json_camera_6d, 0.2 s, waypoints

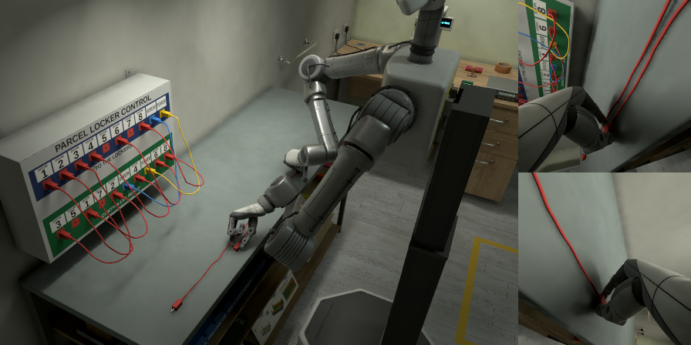R 162 -13 1847, 34 35 88, -83 -33 45, 1, tips 17 39 134, 18 64 135, 6 48 74, -11 44 65. L -69 231 1469, -24 97 -8, 94 21 -26, 2, tips 16 -37 134, 17 -63 135, 7 -47 74, -11 -44 65. Base. Camera 1028, 3 -83 -56
{"right": {"position": [0.162, -0.013, 1.847], "rotation": [-0.448, 0.877, -0.175, -0.829, -0.334, 0.449], "gripper": 0.001, "thumb": [0.017, 0.039, 0.134], "index": [0.018, 0.064, 0.135], "middle": [0.006, 0.048, 0.074], "ring": [-0.011, 0.044, 0.065]}, "left": {"position": [-0.069, 0.231, 1.469], "rotation": [0.235, 0.137, 0.962, 0.942, 0.210, -0.260], "gripper": 0.002, "thumb": [0.016, -0.037, 0.134], "index": [0.017, -0.063, 0.135], "middle": [0.007, -0.047, 0.074], "ring": [-0.011, -0.044, 0.065]}, "base": [0.000, 0.000, 0.000]}

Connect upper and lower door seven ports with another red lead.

{"right": {"position": [0.162, -0.029, 1.834], "rotation": [-0.438, 0.879, -0.189, -0.838, -0.323, 0.439], "gripper": 0.000, "thumb": [0.018, 0.054, 0.129], "index": [0.020, 0.049, 0.130], "middle": [0.006, 0.048, 0.072], "ring": [-0.011, 0.044, 0.063]}, "left": {"position": [-0.069, 0.213, 1.459], "rotation": [0.255, 0.141, 0.957, 0.933, 0.223, -0.282], "gripper": 0.000, "thumb": [0.018, -0.054, 0.128], "index": [0.020, -0.046, 0.129], "middle": [0.007, -0.047, 0.072], "ring": [-0.011, -0.045, 0.063]}, "base": [0.000, 0.000, 0.000]}
